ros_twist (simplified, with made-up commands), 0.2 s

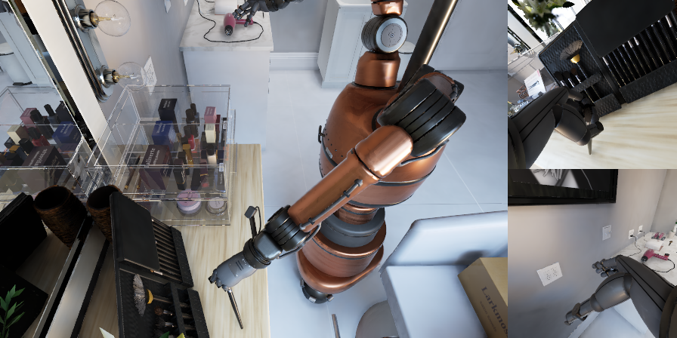R 499 -356 351, 72 31 -62, 42 -91 4, 81, tips 13 -10 103, 18 89 104, 3 90 105, -11 90 102. L 537 518 110, 25 -12 -96, -79 -60 -13, 0, tips 15 -33 90, 17 -41 90, 5 -38 53, -9 -37 46. Camera 474 793 779, -2 -68 -74, -100 2 1

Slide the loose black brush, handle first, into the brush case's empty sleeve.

right_twist: {linear: {x: 0.000, y: 0.000, z: 0.000}, angular: {x: 0.00, y: 0.00, z: 0.00}}
right_gripper: {position: 0.081}
right_thumb: {thumb_x: 0.000, thumb_y: 0.000, thumb_z: 0.000}
right_index: {index_x: 0.000, index_y: 0.000, index_z: 0.000}
right_middle: {middle_x: 0.000, middle_y: 0.000, middle_z: 0.000}
right_ring: {ring_x: 0.000, ring_y: 0.000, ring_z: 0.000}
left_twist: {linear: {x: 0.001, y: -0.069, z: -0.055}, angular: {x: 0.46, y: 0.34, z: -0.39}}
left_gripper: {position: 0.000}
left_thumb: {thumb_x: 0.000, thumb_y: 0.000, thumb_z: 0.000}
left_index: {index_x: 0.000, index_y: 0.000, index_z: 0.000}
left_middle: {middle_x: 0.000, middle_y: 0.000, middle_z: 0.000}
left_ring: {ring_x: 0.000, ring_y: 0.000, ring_z: 0.000}
